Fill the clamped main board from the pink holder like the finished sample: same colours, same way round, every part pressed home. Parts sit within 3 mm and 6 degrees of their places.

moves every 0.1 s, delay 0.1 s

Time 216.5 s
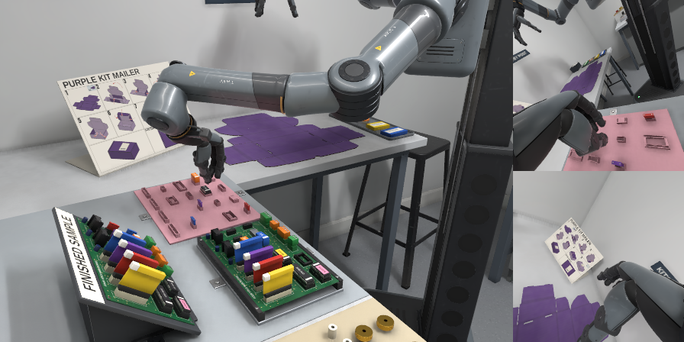C524 R512525615501600500404501528096t517487622i529606623m506607625r482607621e598511661 L468600477504600508447509416010t517467623i525439624m506440625r487460566e536544443

L491511524499531500500
L494512516499521500500
L497511508500512501500
L499508503500505501500
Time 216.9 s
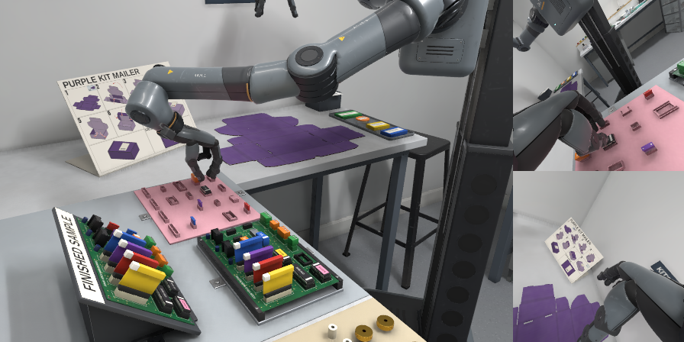C524 R512526615501600500404501528096t517487622i529606623m506607625r482607621e598511661 L464605487508600504416509446010t517467623i525439624m506440625r487460566e522541463

L500506500
hold
L500502500
hold
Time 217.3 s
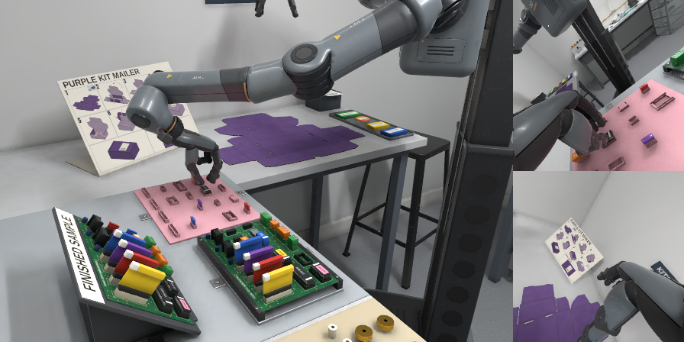C524 R512525615501600500404501528096t517487622i529606623m506607625r482607621e598511661 L464608487507600504414508450010t517467623i525439624m506440625r487460566e521541466

hold
hold
hold
L500506500t500505500i500496500m500495500
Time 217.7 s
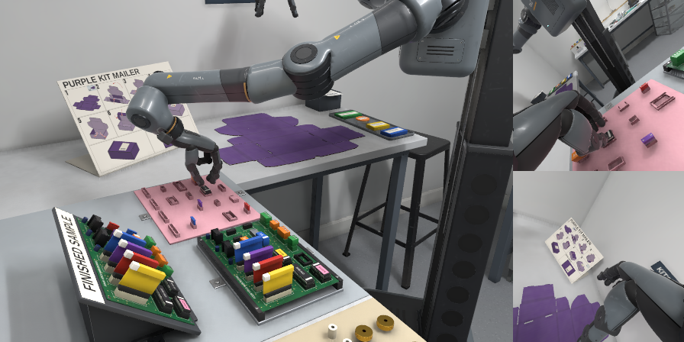C524 R512525615501600500404501528096t517487622i529606623m506607625r482607621e598511661 L464608487507600504414508450010t517467623i525439624m506440625r487460566e521541467

L500512501
L500513501m500496500
L500509500
L500506500
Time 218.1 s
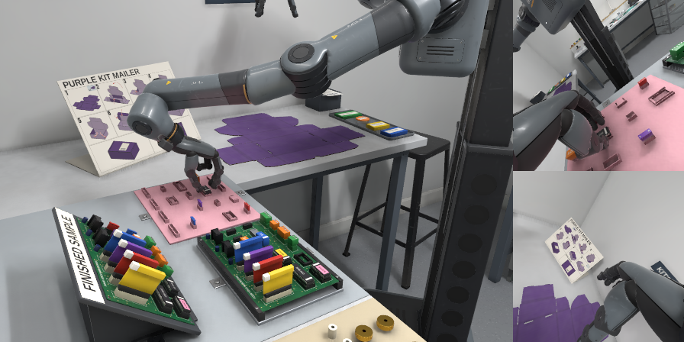C524 R512525615501600500404501528096t517487622i529606623m506607625r482607621e598511661 L464612487507600504414508450019t517471623i525436624m506435625r487460566e520541470

L500503499
L500502500
hold
hold
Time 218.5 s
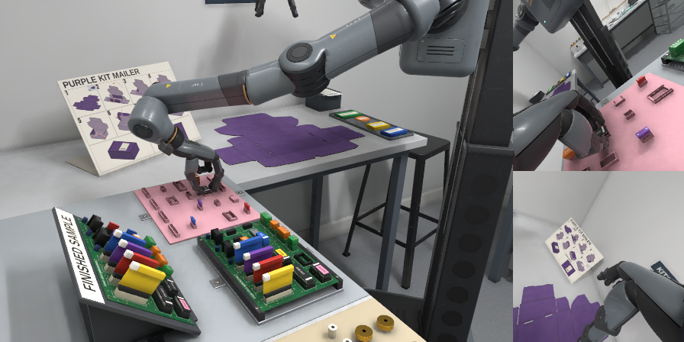C524 R512525615501600500404501528096t517487622i529606623m506607625r482607621e598511661 L464614487507600504414508450020t517471623i525436624m506435625r487460566e520541472

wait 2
Lt500496500i500504500m500505500
hold
Lt500496500i500504500m500505500
Lt500501500i500505500
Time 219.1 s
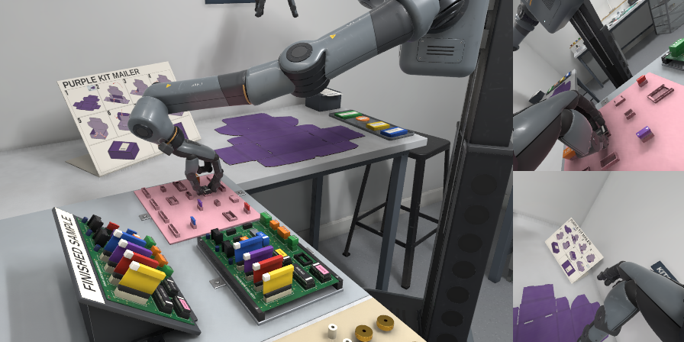C524 R512525615501600500404501528096t517487622i529606623m506607625r482607621e598511661 L464614487507600504414508450015t517469623i525438625m506438625r487460566e520541472

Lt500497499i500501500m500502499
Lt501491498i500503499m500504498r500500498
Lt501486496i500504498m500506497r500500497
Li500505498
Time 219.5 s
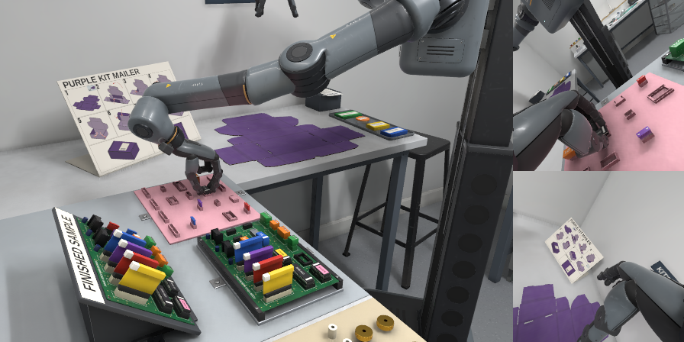C524 R512525615501600500404501528096t517487622i529606623m506607625r482607621e598511661 L464614487507600504414508450013t517469623i525439625m506440625r487460566e520541472

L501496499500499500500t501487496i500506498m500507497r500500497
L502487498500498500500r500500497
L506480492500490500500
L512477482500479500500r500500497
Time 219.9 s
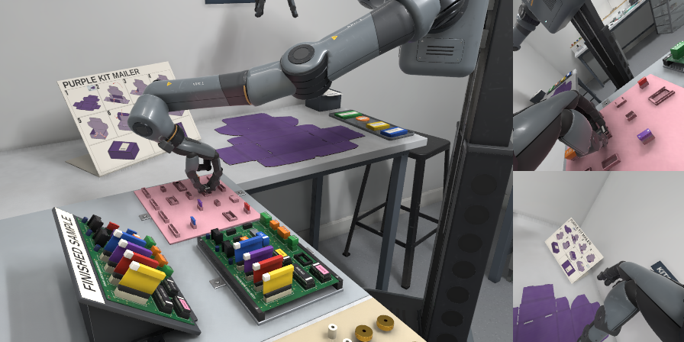C524 R512526615501600500404501528096t517487622i529606623m506607625r482607621e598511661 L464612487507600504414508449011t517468623i525439624m506440624r487460562e521542468

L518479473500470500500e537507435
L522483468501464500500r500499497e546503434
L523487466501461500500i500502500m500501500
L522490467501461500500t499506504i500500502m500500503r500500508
